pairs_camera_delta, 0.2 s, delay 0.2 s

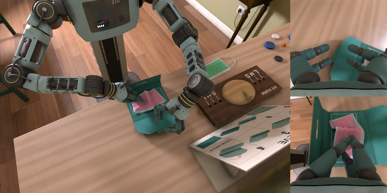R -44 -3 802, 67 17 72, 32 81 -49, 0, tips 19 23 127, 19 34 141, -19 9 140, -19 -11 140. L 65 118 676, -57 71 41, -66 -69 29, 35, tips 18 26 110, 19 -26 110, -19 -25 109, -19 26 110. Base. Camera 716, 0 -52 -85

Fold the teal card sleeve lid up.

R: position x=+0 y=+6 z=+8 rotation rx=-0.2 ry=-0.2 rz=+0.2 thumb thumb_x=+0 thumb_y=+12 thumb_z=-10 index index_x=+0 index_y=-21 index_z=-1 middle middle_x=+0 middle_y=+4 middle_z=+0 ring ring_x=+0 ring_y=+0 ring_z=+1 | L: position x=-7 y=+19 z=-2 rotation rx=+0.2 ry=-0.2 rz=-1.2 grip=+1 thumb thumb_x=+0 thumb_y=+0 thumb_z=+0 index index_x=+0 index_y=+0 index_z=+0 middle middle_x=+0 middle_y=-2 middle_z=+1 ring ring_x=+0 ring_y=+0 ring_z=+0 | base forward=+0 left=+0 turn_left=+0.0
